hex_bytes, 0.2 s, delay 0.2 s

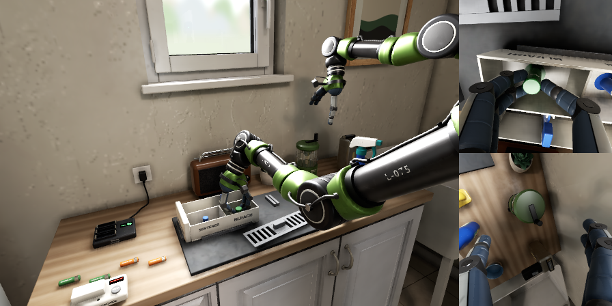R 368 201 993, -17 92 34, -16 -37 92, 126, tips 0 -75 146, 12 74 147, -12 74 147. L 5 479 725, 9 100 1, -92 9 -38, 15, tips 0 15 143, 12 -19 147, -12 -16 146. Camera 533, -2 35 94, 100 5 0

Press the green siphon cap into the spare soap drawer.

8008008008008008000008008008008008008008008008007FE7FB7C48008008009498008B5814800766800800744800
